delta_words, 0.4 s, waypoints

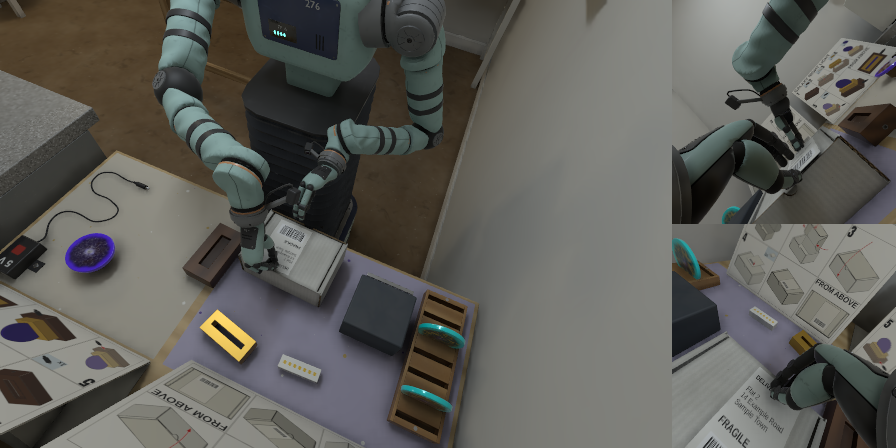R -65 617 301, 37 92 14, -29 26 -92, 0, tips 12 35 104, 18 42 105, 3 38 103. L -16 607 416, -28 75 -60, 32 66 68, 14, tips 13 -26 105, 18 -52 105, 4 -52 105. Base. Camera 704, 8 84 54, 100 -10 0

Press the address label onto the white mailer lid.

R right 6 down 3 away 12 cw 1t500503499i500499500m500502502 L right 9 down 37 away 17 tipnear 11 ccw 1 tipleft 6t500500500i499500500m500500500 B500500500
